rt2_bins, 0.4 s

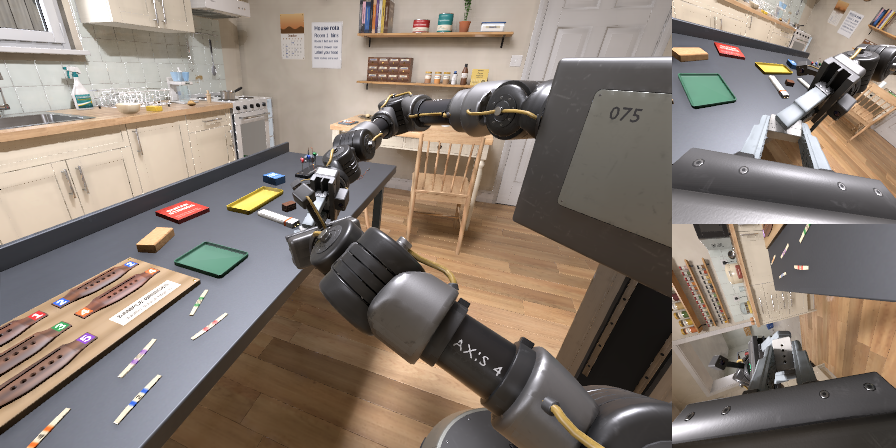R 474 -318 128, 61 72 -33, -18 -28 -94, 23. L 474 -309 126, -8 -95 -31, -98 2 18, 39. Camera 639 189 401, -35 -82 -44, -92 38 2

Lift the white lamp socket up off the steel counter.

0 128 128 127 128 128 128 157 128 128 128 128 128 128 255
